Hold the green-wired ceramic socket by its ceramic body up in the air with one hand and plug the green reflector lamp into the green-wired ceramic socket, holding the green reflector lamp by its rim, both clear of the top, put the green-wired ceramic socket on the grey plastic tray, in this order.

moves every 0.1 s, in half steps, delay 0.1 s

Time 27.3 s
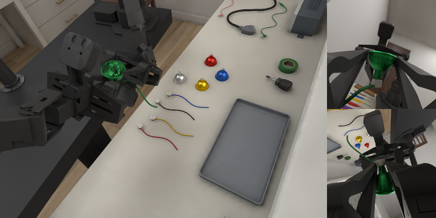C552 R462585338525550583410480539016 L475575333491439421409473531048

R496484505501498496500
L508452506
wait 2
R497478503 L505466504493498499500
R502472501502500494500 L502476501496500499517
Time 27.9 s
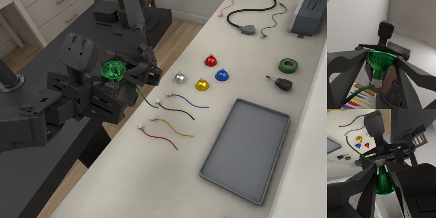C552 R462585338525550583410480539016 L475575333491440421409473531048

L502480501
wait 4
L502480504
L504486511496500499500
L505494525498500499500
L510510550504498498500
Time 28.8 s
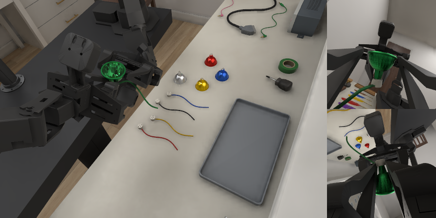C552 R462586338525551583410480539016 L475575333490440420409473531065

L516520577511496499500
L521512599520494498500
L523502612528494498500
R508472499502502494500 L523490614535492499500
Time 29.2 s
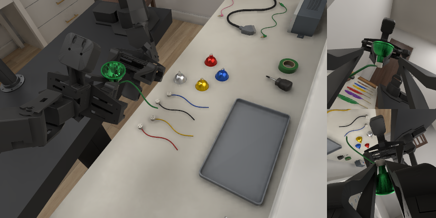C552 R462586338525551583410480539016 L476582342492448415409470527065

R517472496502504494500 L523482609540492500500
R533476489501510493500 L521474599540492500500
R554480480499514492500 L518470587538494498500
R579490473497520492500 L515472568529494496500
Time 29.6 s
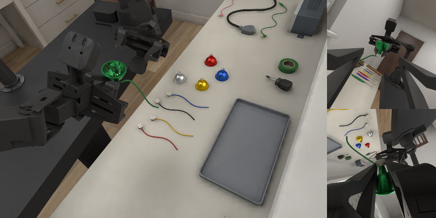C552 R463585337526550582410481540016 L480583359496468405408464516065

R598496465495522490500 L511476549521496497500
R616504457493526489500 L505482528
R628510452493528489500 L503484515
R638518449493528489500
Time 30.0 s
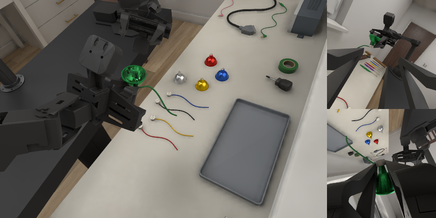C552 R475587333536552577415485550016 L483581367498483401408463509065

R642524450495528488500
R644530452493528486500
R644534452495528485500
R641536452496526483500
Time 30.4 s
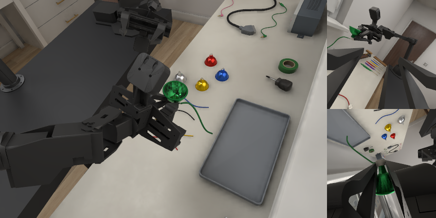C552 R496593325549554569423490563016 L483581368498484401407463508065

R638540452497526482500
R631548451500526482500
R623558455503526479500
R608568460504526477500
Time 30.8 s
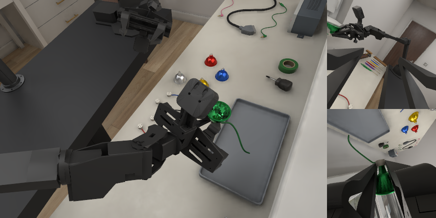C552 R517604318561552560432496573016 L483581368498484401407463508065

R590574469503524479500
R567576481503524484500
R546576492499520492500
R526570504497514500500
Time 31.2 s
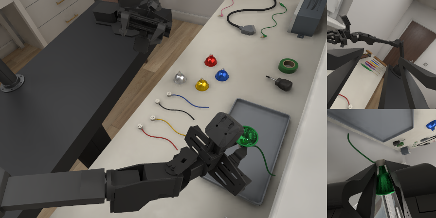C552 R531619312572546551441502581016 L483581368498484401407463508065

R508560515495508506500
R496548523492504509500
R490536523491500508500
R487524521492500503500
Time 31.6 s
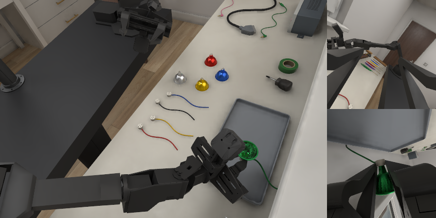C552 R532634312573551545447501585016 L483581368498484401407463508065

R489514517493498499500
R491506511496500499500
R494500508
hold
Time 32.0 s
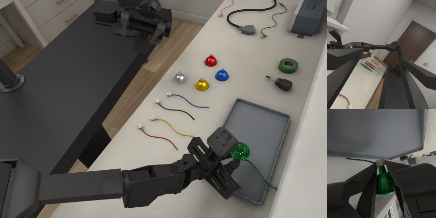C552 R530640315571555543446504584016 L483581368498484401407463508065

hold
R503484505
hold
hold
R502486504
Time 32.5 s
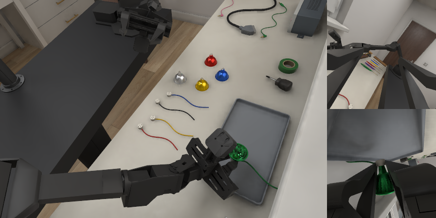C552 R529642315571556543447503585016 L483581368498484401407463508065

R497492503
R493502502501500496500
R492510501
R493516502
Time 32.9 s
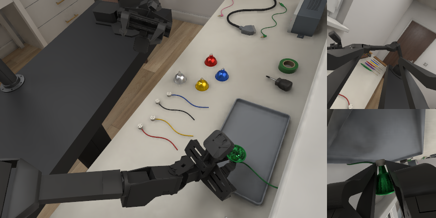C552 R528644315571556543446504584016 L483581368498484401407463508065

R493520502504502495500
R496524502
R497522503
R502514504
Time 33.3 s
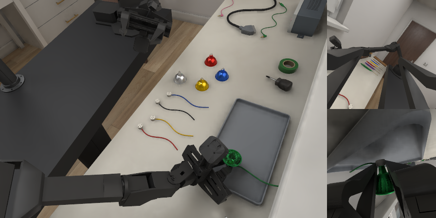C552 R526649315572555543446506584016 L483582368498484401407463508065

R503506503
R505498504
hold
R503496505
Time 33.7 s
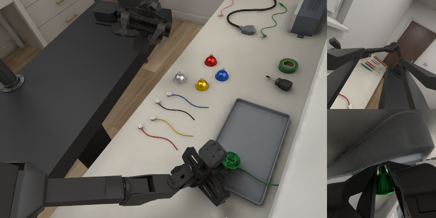C552 R526651315572554543447504584016 L483582368498484401407463508065

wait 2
R503490505500500497500
R506484505501500496510
R508478506501500496504
R508472506502500494504 L500482503
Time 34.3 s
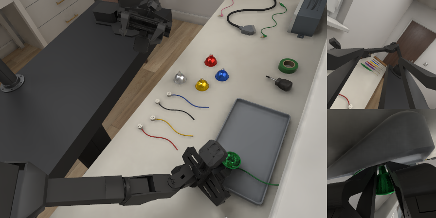C552 R526651315572554543447504585021 L483582368498484401407463508065

R509468508
R510464506502500494509
R510462506
R512458508
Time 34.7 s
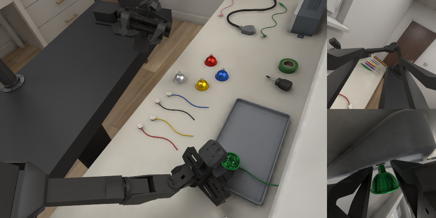C552 R526651315573554543447504585034 L483582368498484401407463508065

R513458506
hold
hold
R516448506502500491513
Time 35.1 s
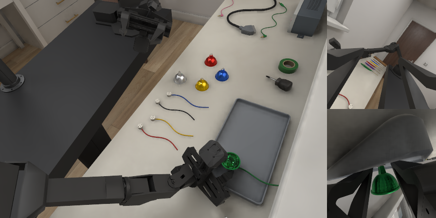C552 R526652315572555543447504585034 L483582368498484401407463508065

R516442506503500490500
R516436506
R512428505
R504420501503500490500
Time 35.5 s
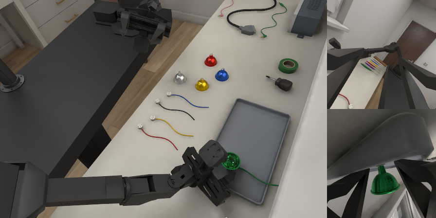C552 R526651315572554543447504585047 L483582368498484401407463508065

R498410496
R486400488
R473394477503500490520
R456384465
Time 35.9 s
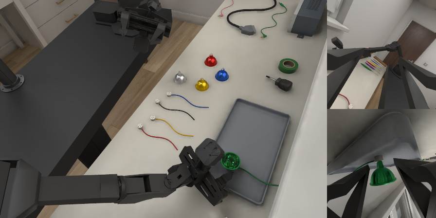C552 R524648314572554543446505584047 L483582368498484401407463508065

R443372456
R435364453
R438364455
R447378463
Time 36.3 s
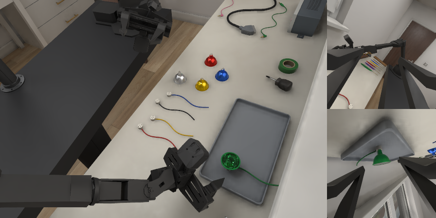C552 R514637308572554543446506584066 L483582368498484401407463508065

R461396475
R478420486
hold
R501450498
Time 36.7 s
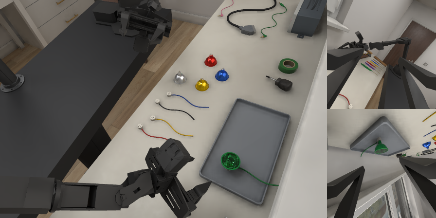C552 R506626303573553543447505584066 L483582368498484401407463508065

hold
hold
hold
hold
